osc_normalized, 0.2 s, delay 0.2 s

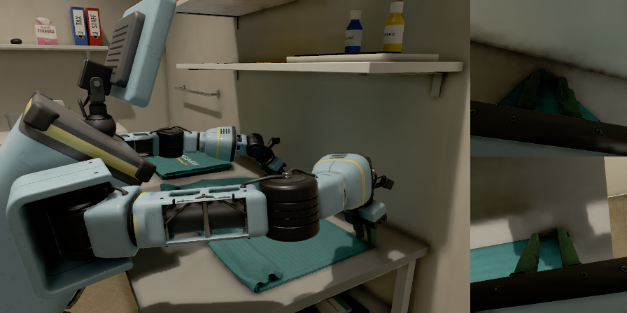R 741 -304 797, 35 0 -94, 1 -100 0, 27. L 854 180 798, 69 -1 -72, -1 -100 1, 27. Base. Camera 56 -799 1236, 48 83 -27, 86 -50 0

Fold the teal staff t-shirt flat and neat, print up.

[0.000, 0.010, 0.000, -0.002, 0.004, -0.001, 0.58, 0.002, 0.000, 0.000, 0.001, 0.000, -0.002, 0.59, 0.000, 0.000, 0.000]
